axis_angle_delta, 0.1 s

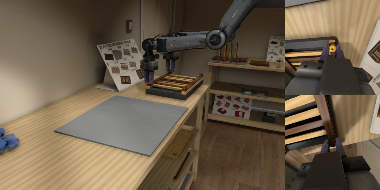R 511 -146 75, 0 0 -100, 98 -21 0, 23. L 560 180 74, 0 0 -100, 91 -41 0, 23. Base. Camera 138 1503 469, 31 -89 -32, -94 -33 0

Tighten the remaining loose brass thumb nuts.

right position: -0.1 -0.1 0.0; rotation: 0.00 0.00 -1.00 27.0; gripper: 0.0
left position: 0.0 0.0 0.1; rotation: 0.00 0.00 -1.00 27.0; gripper: 0.0
base: 0.0 0.0 0.0
